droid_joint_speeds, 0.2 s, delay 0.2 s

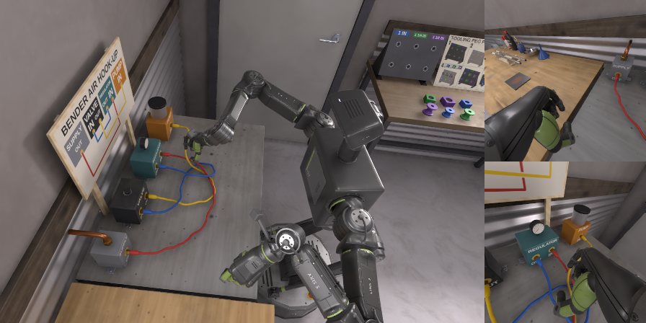R joints 108 32 -99 102 -115 97 -38, 559 -154 1018, 36 21 -91, 40 -91 -5, 32, tips 16 14 108, 16 79 109, 6 43 74, -10 40 66, -22 39 60. L joints 94 80 -69 136 67 -91 105, 418 305 1052, 31 -31 -90, -71 -70 0, 12, tips 17 -27 107, 17 -66 108, 6 -44 74, -10 -40 66, -22 -39 60. Torso joints 362. Base. Camera 486 620 1911, -12 -63 -76, -99 8 9

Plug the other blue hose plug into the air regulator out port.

[0.12, 0.13, 0.10, 0.32, 0.08, 0.05, -0.06, 0.67, 0.000, 0.000, 0.000, 0.000, 0.000, 0.000, 0.000, 0.000, 0.000, 0.000, 0.000, 0.000, 0.000, 0.000, 0.000, 0.00, -0.01, 0.00, -0.01, -0.01, 0.00, 0.00, 0.87, 0.000, 0.000, 0.000, 0.000, 0.000, 0.000, 0.000, 0.000, 0.000, 0.000, 0.000, 0.000, 0.000, 0.000, 0.000, 0.000, 0.000, 0.000, 0.00]
